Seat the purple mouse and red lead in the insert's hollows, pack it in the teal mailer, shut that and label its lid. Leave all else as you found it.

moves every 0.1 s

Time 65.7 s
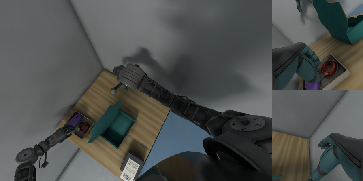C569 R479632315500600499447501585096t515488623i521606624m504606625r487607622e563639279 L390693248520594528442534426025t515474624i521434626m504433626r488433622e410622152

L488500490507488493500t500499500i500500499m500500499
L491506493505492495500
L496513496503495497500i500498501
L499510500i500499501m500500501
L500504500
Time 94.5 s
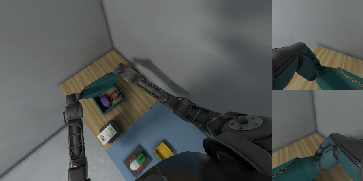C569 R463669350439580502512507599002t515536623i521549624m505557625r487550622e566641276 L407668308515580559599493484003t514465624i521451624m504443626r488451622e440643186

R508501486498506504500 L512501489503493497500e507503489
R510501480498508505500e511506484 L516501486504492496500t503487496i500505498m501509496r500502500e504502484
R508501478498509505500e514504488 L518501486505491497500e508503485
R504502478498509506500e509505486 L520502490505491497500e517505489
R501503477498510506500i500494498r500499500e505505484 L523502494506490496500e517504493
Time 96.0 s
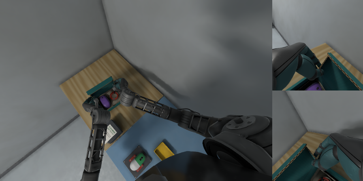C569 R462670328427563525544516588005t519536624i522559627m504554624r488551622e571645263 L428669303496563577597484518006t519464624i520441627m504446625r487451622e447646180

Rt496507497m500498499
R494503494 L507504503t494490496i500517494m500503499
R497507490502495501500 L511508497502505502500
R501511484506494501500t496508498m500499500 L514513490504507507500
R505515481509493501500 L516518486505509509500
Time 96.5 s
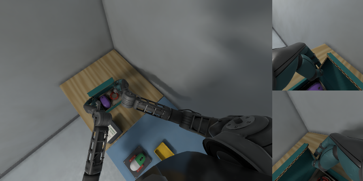C569 R464671326426562526542513590005t517535624i522560627m504553624r488550621e574645261 L429671300494561579598489516005t518464624i521441627m504447625r487452622e447646176

R505517482509492502500 L515521486505510510500
R505518486510491502500 L513522487505510511500e492496478
R506518487510491502500 L511523488504511512500t496490497m501500500
R506518488511490501500 L509524488504511513500
R506518489512490500500e517496501 L508525489503512514500
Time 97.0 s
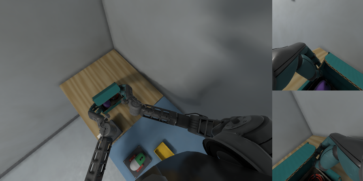C569 R469679320422555529533496594007t516534625i522560628m504553624r488550621e584645257 L433680293492553585599510503005t515465624i521442627m505448625r487452622e444644165

R506518492513490500500 L507524491503511512500
R505517493512490500500 L505522493502509509500t499490497m499502499
R504517493510491500500 L505516496500506505500
R503516494508492500500 L504509499499504502500
R500512495504494499500
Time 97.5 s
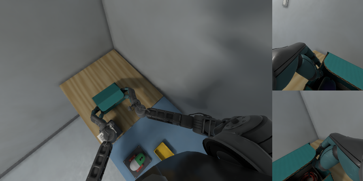C569 R473687318418548530521477595007t516534625i522560627m504553624r488550621e589643257 L434687289493548587597525494006t515467625i521441627m504449624r487452622e442643163

R499507495501496499500
hold
hold
Rt499507498i498487496 Lt499490497i499516494
Rt500502500i499495499 Lt499492498i499514495m500499500
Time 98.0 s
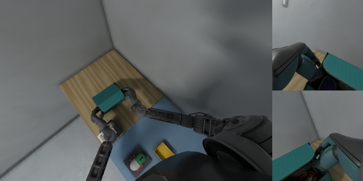C569 R473688318417548529520476595007t516534625i522560628m504553624r488550621e590643258 L434688289494548587597524494006t515467625i521442627m504449624r487452622e442643163

Rt500499500i500501500m500501500r500501500 Lt500493498i500513495
Rt500496500i501503500m500504500r500504500 Lt500493498i500512496
Rt499495499i500504499m500506500r500506500 Lt500494499m500499501
Rt498488499i499509497m500513500r499519500 Li499511497
Rt498492500i499510497m500512501r499519500 Lm500499501
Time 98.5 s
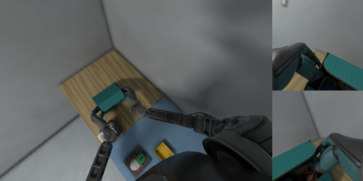C569 R473688317417548528518476595024t516526624i522569626m504562624r487562621e590643258 L434687290494548587597524493008t515468625i521442627m504448625r487452622e442643163

R499501500t499496500i498507497r500514500 Li499510497
Ri499502498r501504500 Lt499494498
Rt500502500i499499499r501499500
R501500500t500494500i500505499m500508500r500506500
R505498496t500486500i500514499m500516500r500513500
R509496492i500515500m500514500r500513500 Li500509497
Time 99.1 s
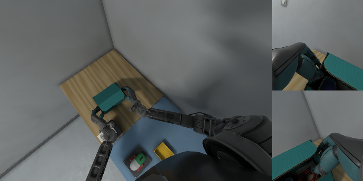C569 R473688316417549528518476595042t515519624i521579623m504575625r488576621e590643258 L435687290494548587597524493009t515469625i521443627m504448625r487452622e442643163

R512496490500501499500i500506501
R513495489501501498500i500499502
R515494486502503495500i501496502
R519492482504504491500
R523490478505506487500e516496485
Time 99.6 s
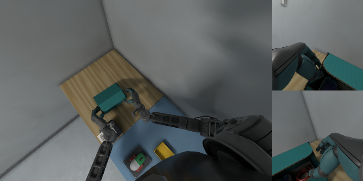C569 R480685310422554532519472594058t515510624i521584626m504583625r488584621e597642252 L435687290495548587597524492008t516469625i522443627m504448625r487452622e442643163

R525488476505507484500i500499500e515496483
R519483478504505483500e511497484
R510477482503502482500e506498488
R496470491501496483500e499500499
R483466498498492484500e491503510
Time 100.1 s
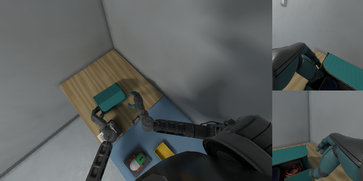C569 R488675301443572539514461591057t515510624i521583626m504583625r488584621e602640247 L435687290495549587597524492008t516469625i522443627m504448625r487452622e442643163

R475463504497489485500
R472463505496488485500
R472463504496487485500
R472463504496487486500
R473466504495487486500e462504531
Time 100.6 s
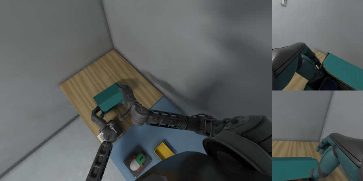C569 R475657302457587523485467593057t515510624i521583626m504583625r488584621e589643258 L435687290495549587597524492008t516469625i522443627m504448625r487452622e442643163

R474471504495488485500e458501532
R475482504495488485500
R477495503493488486500
R480510503492489486500
R482519503492490486500
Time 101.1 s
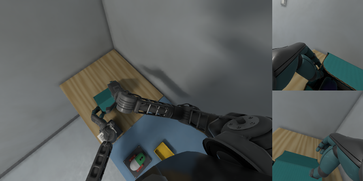C569 R464651303478597506458485590057t515510624i521583626m504583625r488584621e569643271 L435687290495548587597524492008t516469625i522443627m504448625r487452622e442643163

R482524503492490486500e476492518
R482525503492489487500e479487528
R483524503492490487500e479483531
R484523503492491488500e478483527
R486519502493492490500e479487517
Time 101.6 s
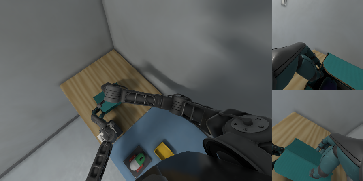C569 R456664304503600490442509581057t515510624i521583626m504583625r488584621e557636283 L435687290495549587597524492008t516469625i522443627m504448625r487452622e442643163

R490515502495494492500
R495509500497496495500
hold
R500501500500500500500
hold
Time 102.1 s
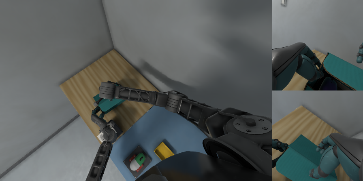C569 R453668304511598486438518577057t515510624i521583626m504583625r488584621e552634285 L435687290495549587597524492008t516469625i522443627m504448625r487452622e442643163

R501501500
R507506499501502501500
R512511498501504501500
R510515498
R504513499500502500500 Lt500496499i499506498
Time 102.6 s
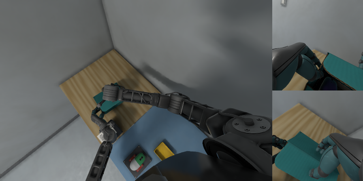C569 R456673304510599486441517579057t515510624i521583626m504583625r488584621e556636284 L435687290495549587597524492008t516469625i522443627m504448625r487452622e442643163

R501509500 Lt500499500i500502500
Lt500501500i500499500m500499500r500499500
Lt500503500i500497500m500496500r500496500
Lt500505499i500495499m500494500r500494500
Lt499511499i500485498m500488500r500482500
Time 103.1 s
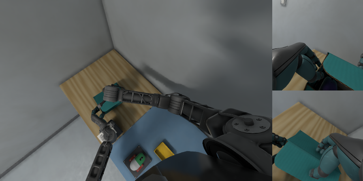C569 R457674304510599486442517579057t515510624i521583626m504583625r488584621e556636283 L435688290495549587597524492016t516473625i521440626m504443625r487447622e441643163

Rt499500500 Lt499507499i500488498m500488500r500483501
Lt499501500i500493499r500488500
Li499500500r500494500
Lm500498501
L500500499t500505500i500495500m500492500r500492500
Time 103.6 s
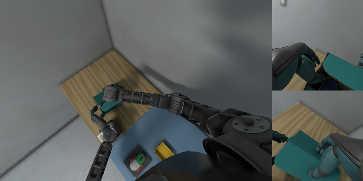C569 R457674304510599486442517579057t515511624i521583626m504583625r488584621e556636283 L435687290495549587597524492029t515476624i521431625m504432625r487431622e441643163

Rt500499500 L503498495t500517500i500482500m500481500r500481500
L505496489t500519500i500481500m500480500r500482500
L506494486i500486500r500487500
Rt500500501 L503493485r500494499
L495490484500501500500
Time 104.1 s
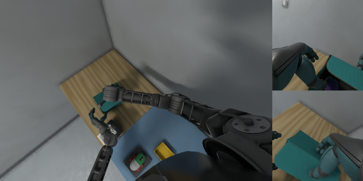C569 R457674304510599486442517579058t515510625i521583626m504583625r488584621e556636283 L436685284495549587597524492069t515495624i521411625m504411625r487411622e441642158

L485487484499503500500e479487481
L469487495497509500500e464482487
L457488510495514499500e454479497
Rt500500499 L454489521494517499500e451477506
Ri500498500m500499500 L459491525493518499500e453476514
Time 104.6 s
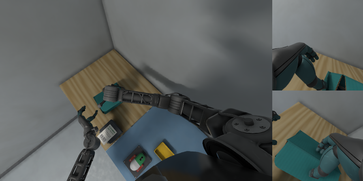C569 R457674304510599486442517579058t515510625i521583626m504583625r488584621e556636283 L420679286514555582593522470070t515496624i521411625m504411625r487410621e423632154

Rt500502500 L467495529493519499500e458477523
Rt500501500i500501500m500501500 L475498535493519498500
Ri500501500m500501500 L485502541493518498500
L492504546493518499500
L497506548493518499500
